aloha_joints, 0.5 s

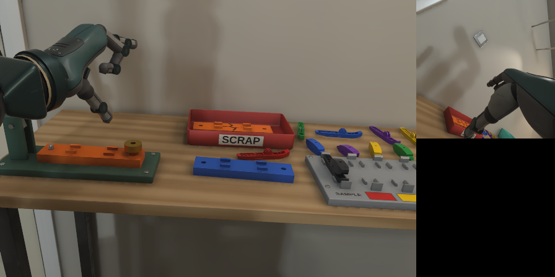R joints 38 15 141 -69 0, 492 -317 950, 65 -51 -57, 45 -35 82, 71, tips 15 -12 123, 15 104 124, 6 43 74. Torso joints 486. Camera -21 -330 1080, 89 -22 -40, -22 -97 5
[0.661, 0.268, 2.464, -1.200, -0.003, 0.74, 0.015, -0.012, 0.123, 0.015, 0.104, 0.124, 0.006, 0.043, 0.074, 0.486]

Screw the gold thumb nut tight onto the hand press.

done
